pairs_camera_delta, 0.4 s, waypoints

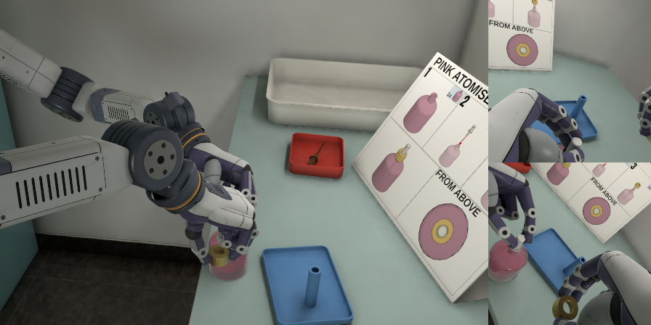R -35 125 743, -4 84 54, 89 -21 40, 22, tips 15 28 124, 24 64 126, 6 65 125, -10 42 57, -21 41 52. L -22 86 865, 4 91 -42, -100 3 -2, 7, tips 15 -35 124, 23 -57 126, 6 -57 125, -10 -43 56, -22 -42 51. Camera 1449, 4 -84 -54

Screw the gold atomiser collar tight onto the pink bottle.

R: position x=+0 y=+0 z=+0 rotation rx=+0.2 ry=+0.2 rz=-0.3 grip=-15 thumb thumb_x=+1 thumb_y=+6 thumb_z=-1 index index_x=-1 index_y=-5 index_z=-1 middle middle_x=+0 middle_y=-2 middle_z=+0 ring ring_x=+0 ring_y=+0 ring_z=+1 little little_x=+0 little_y=+1 little_z=+0 | L: position x=+0 y=+1 z=+0 rotation rx=+0.1 ry=-0.1 rz=+0.1 grip=+1 thumb thumb_x=+0 thumb_y=+2 thumb_z=+0 index index_x=+0 index_y=-2 index_z=+0 middle middle_x=+0 middle_y=-2 middle_z=+0 ring ring_x=+0 ring_y=+0 ring_z=+0 little little_x=+1 little_y=+1 little_z=+1
